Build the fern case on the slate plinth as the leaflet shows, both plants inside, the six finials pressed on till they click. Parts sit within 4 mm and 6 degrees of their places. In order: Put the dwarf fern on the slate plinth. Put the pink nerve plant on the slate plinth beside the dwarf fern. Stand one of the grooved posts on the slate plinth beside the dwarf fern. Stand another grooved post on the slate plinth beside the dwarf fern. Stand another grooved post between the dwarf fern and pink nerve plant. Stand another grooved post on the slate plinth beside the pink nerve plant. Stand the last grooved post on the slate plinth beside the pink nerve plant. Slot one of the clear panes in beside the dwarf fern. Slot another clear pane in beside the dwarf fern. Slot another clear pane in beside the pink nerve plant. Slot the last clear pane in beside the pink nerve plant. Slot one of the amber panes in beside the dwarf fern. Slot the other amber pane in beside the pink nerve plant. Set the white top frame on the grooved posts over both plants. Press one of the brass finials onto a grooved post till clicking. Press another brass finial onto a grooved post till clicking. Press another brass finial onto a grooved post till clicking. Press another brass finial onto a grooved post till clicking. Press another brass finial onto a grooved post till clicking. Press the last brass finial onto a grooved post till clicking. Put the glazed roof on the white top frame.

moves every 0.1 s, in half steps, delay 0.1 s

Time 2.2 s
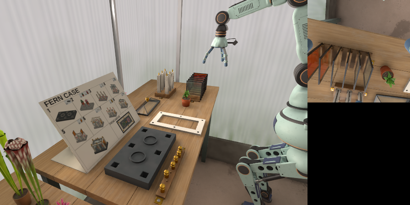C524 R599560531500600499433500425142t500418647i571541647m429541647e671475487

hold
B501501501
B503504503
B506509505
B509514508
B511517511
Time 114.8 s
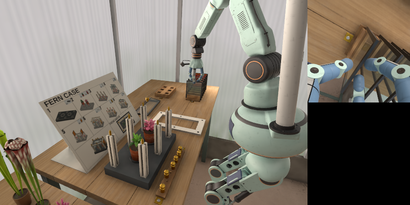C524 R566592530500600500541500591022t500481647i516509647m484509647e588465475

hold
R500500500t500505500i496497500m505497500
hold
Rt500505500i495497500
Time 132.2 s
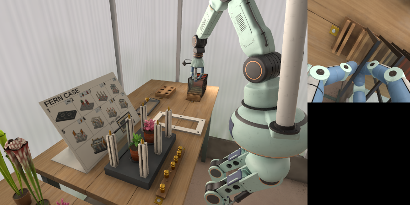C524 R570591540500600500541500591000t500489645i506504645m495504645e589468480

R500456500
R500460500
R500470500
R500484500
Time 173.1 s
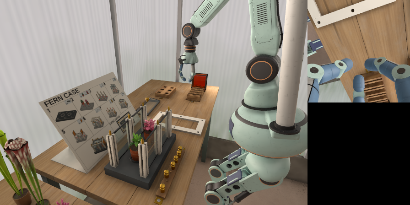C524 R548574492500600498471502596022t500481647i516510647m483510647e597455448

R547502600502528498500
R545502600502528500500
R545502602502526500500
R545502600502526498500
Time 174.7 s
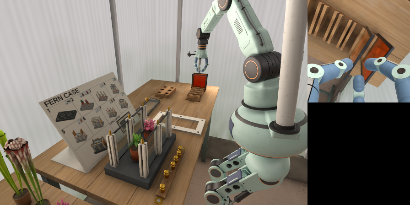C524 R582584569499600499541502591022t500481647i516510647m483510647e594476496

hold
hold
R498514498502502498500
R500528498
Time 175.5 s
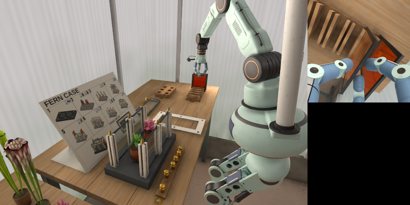C524 R582592568500600500541500591022t500481647i516510647m483510647e593479498

hold
Rt500505500i496497500m505497500
hold
Rt500505500i496497500m505497500
Rt500505500i495498500m505497500
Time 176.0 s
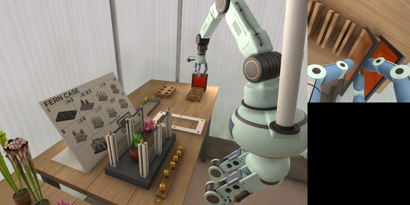C524 R582592568500600500541500591016t500485647i514508647m486508647e593479499

Rt500505500i495498500m505497500
Rt500505500i495498500m505497500
Rt500500499i497498500m506496499
Rt500508495i491494494m510493493
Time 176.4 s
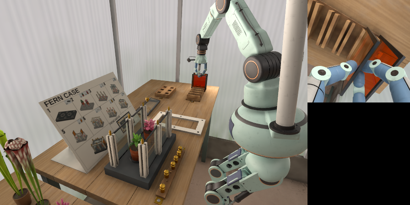C524 R582592568500600500541500591007t500489647i509506647m491506648e593479499

Rt500516491i482488487m519488486
Rt500523486i477485480m523485479
R500498500i479486482m522486481
R500488500t500521487m521485482
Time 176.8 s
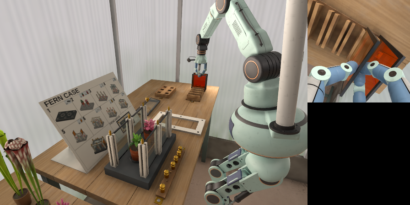C524 R582592568500600500541500591000t500490646i506505645m495504646e593479499

R500476500i478486482
R500462500t500520488
R500454500
R500460500
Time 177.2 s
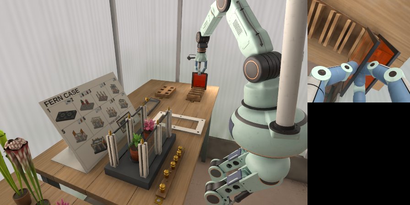C524 R582586568500600500541500591000t500490646i506505645m495504645e594476495

R500470500
R500484500
Rt500521487m520484483
hold
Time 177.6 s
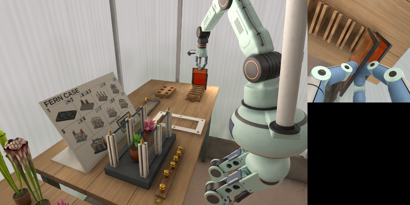C524 R582581568500600500541500591000t500490646i506505645m495504645e594475494

hold
R498480498
R493460489
R479452462
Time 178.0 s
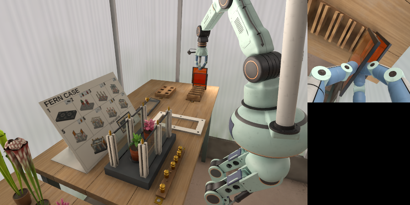C524 R582577568500600500541500591000t500490646i506505645m495504646e594473492

R464452435
R455464416
R450476407t501521488m519483483
R448482405498500502500
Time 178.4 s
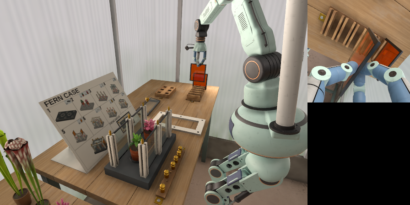C524 R574569553500600500541499591000t500490646i506505645m495504646e593466481

R448484405
R448484405
R448482405
R448482403
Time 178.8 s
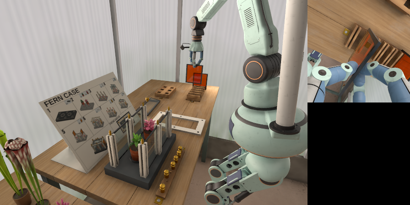C524 R563565532500600500541500591000t500490646i505505645m495504646e593460465

R446482403498498502500
R446484405
R446484405t501521487m518482483
R448482405
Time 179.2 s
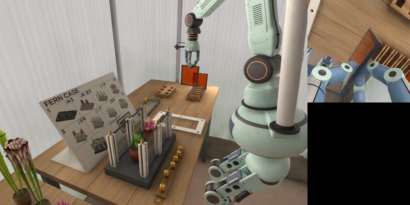C524 R552562510500600500540500592000t500490646i505505645m495504646e597456451

R448482405
R448484405498500502500
R446484403
R446482403t501521486
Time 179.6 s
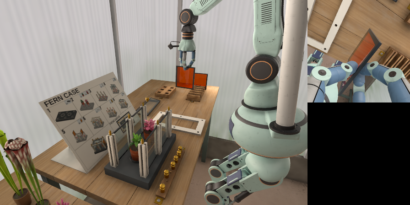C524 R541558489500600500540500592000t500490646i505505645m494504646e602454444

R446482403t501521486
R446482405498500502500t501521486
R444482405t501521487m518482484
R446484405498500502500t501521487
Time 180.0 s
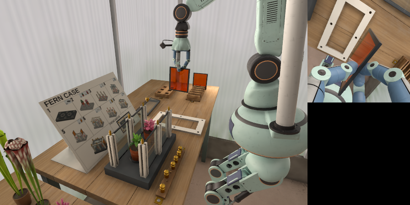C524 R530554468499600500540500592000t500490646i505505645m494504646e605453443

R444484403t501521487
R444482403t501521487
R446482403498500502500t501521487
R446484405t501521487m517482484
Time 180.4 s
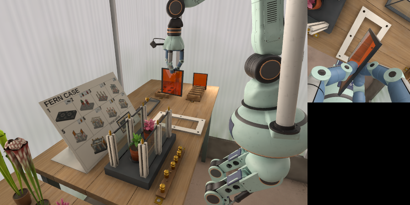C524 R519550447499600501540500592000t500490646i505505645m494504646e601454444

R444484401t501521487i479485482
R444484403t501521487
R444484401496500502500t501521487
R446484405t501521487
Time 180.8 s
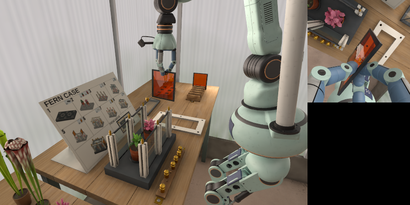C524 R508547425498600500540500592000t500490646i505504645m494503646e591456442

R448484405t501521487
R448484403t501521487
R446482401t501521487m517482485
R448482405t501521487
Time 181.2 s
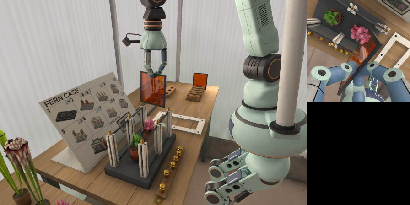C524 R497543404498600500540501592000t500490646i505504645m494503646e579460435

R448484403t501521487
R448486405t501521487i479484481
R448486407500500502500t501521487
R450496407t501521487
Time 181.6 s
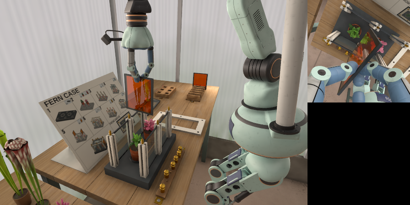C524 R485539382498600500540501592000t500490646i505504645m494503646e566469424

R453514412498500502500t501521487m516483485
R465544437t501521487
R481566468t501521487
R495560490t501521487
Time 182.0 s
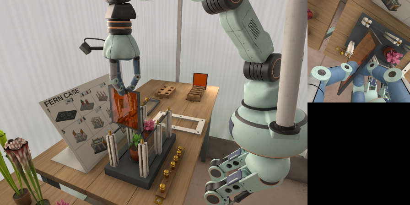C524 R477545366498600499540502592000t500490646i505504645m494503646e554481412

R500544498t501521487m516483486
R500522502t501521487i479483481
Rt501521487
Rt501521487
